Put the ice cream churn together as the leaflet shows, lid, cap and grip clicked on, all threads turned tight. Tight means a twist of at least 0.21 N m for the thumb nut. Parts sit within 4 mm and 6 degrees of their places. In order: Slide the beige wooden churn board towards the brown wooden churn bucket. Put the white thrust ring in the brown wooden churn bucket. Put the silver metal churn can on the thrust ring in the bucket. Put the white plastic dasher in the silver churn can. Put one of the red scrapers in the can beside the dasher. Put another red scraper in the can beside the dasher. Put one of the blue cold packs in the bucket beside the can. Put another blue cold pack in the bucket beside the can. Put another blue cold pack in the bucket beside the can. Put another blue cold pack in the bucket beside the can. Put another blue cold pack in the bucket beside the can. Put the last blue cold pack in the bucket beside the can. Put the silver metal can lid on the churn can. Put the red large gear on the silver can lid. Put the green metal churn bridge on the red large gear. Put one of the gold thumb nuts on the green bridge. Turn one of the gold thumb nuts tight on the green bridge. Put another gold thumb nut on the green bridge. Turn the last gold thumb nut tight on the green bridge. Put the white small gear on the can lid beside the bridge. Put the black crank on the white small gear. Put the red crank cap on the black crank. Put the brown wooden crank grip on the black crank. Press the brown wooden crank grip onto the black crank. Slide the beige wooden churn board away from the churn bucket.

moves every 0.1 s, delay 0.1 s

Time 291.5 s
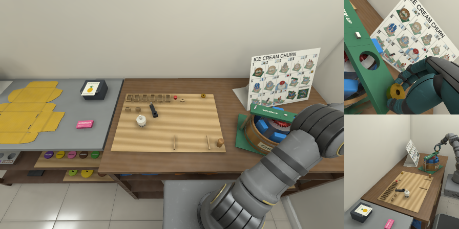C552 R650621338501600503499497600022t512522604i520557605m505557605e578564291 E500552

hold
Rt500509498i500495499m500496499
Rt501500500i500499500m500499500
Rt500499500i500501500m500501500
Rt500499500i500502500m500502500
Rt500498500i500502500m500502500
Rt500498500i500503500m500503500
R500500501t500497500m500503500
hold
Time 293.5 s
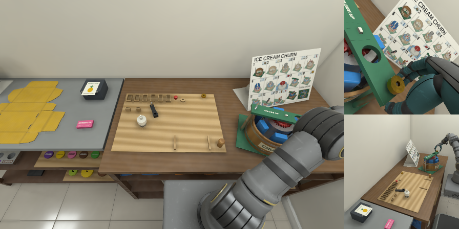C552 R654622336500600500498500600037t512517604i521568606m506565605e581566290 E500552

R468500527m500499500e475485512
R455499502
R465499473t505502501m500502501
R493499466t514509501
R531500474t506505500
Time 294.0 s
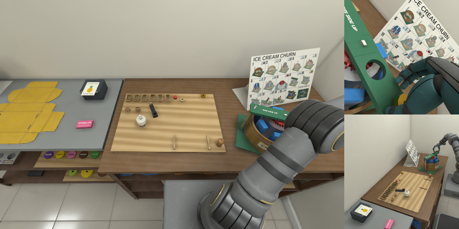C552 R645622340501600500499500600038t508512604i520562605m505562605e574562293 E500552

R544501499t501502500
R536502525t499500500m498492499
R506502533m499493499
R469500527m500498500
R455499502
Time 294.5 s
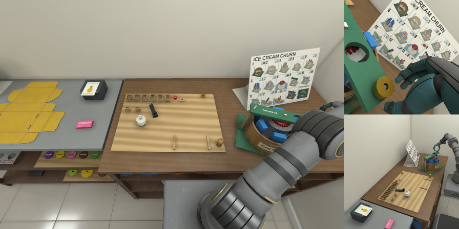C552 R654623342500600499499501600034t513516605i520563605m505562605e583571293 E500552

R464499473m500501500
R493498466t512510501
R532499474t505506500
R545500500t501502500
R536502525t499500500m499492498
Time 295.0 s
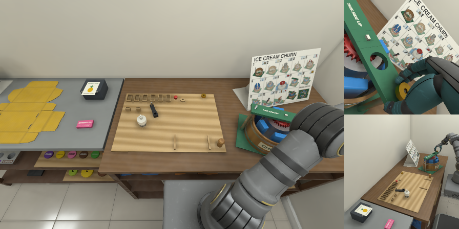C552 R650622335500600500498500600039t514517605i521566606m506571607e577562290 E500552

R505502532m499494499e506517515
R468500527m500498500
R455499502
R465499474m500501500
R493499466t513509501
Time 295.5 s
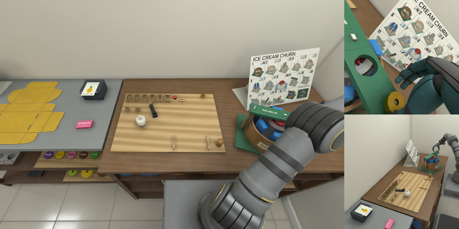C552 R646623342500600500499500600041t505509604i520562605m505562605e577566294 E500552

R531499473
R544501499t501502500
R535502524t499500500m499492499
R505502533m499493499
R469500527m500498500
